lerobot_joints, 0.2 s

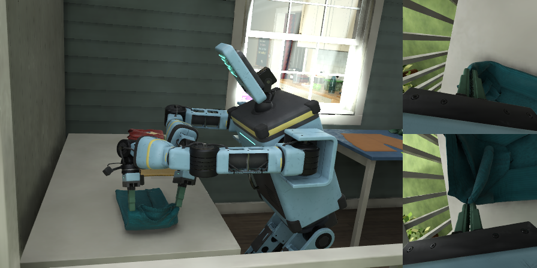R joints 118 16 -100 112 70 -59 99, 435 70 907, 22 39 -89, 11 -92 -37, 4. L joints 114 0 -96 51 79 -103 -126, 606 87 907, -3 38 -93, 7 -92 -38, 4. Torso joints 411. Base. Camera 714 1313 1514, -26 -93 -26, -97 25 8
{"right_j1.pos": 117.8, "right_j2.pos": 16.1, "right_j3.pos": -100.5, "right_j4.pos": 112.1, "right_j5.pos": 69.8, "right_j6.pos": -59.2, "right_j7.pos": 98.6, "right_grip.pos": 3, "left_j1.pos": 114.3, "left_j2.pos": 0.3, "left_j3.pos": -95.9, "left_j4.pos": 50.7, "left_j5.pos": 79.4, "left_j6.pos": -102.6, "left_j7.pos": -126.0, "left_grip.pos": 4, "t1.pos": 410.8, "forward.pos": 0.0, "left.pos": 0.0, "turn_left.pos": 0.0}

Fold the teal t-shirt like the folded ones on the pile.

{"right_j1.pos": 117.8, "right_j2.pos": 16.3, "right_j3.pos": -100.5, "right_j4.pos": 112.2, "right_j5.pos": 69.8, "right_j6.pos": -59.0, "right_j7.pos": 98.6, "right_grip.pos": 5, "left_j1.pos": 114.3, "left_j2.pos": 0.0, "left_j3.pos": -95.9, "left_j4.pos": 50.3, "left_j5.pos": 79.4, "left_j6.pos": -102.6, "left_j7.pos": -126.1, "left_grip.pos": 6, "t1.pos": 410.8, "forward.pos": 1.9, "left.pos": -22.1, "turn_left.pos": -0.1}
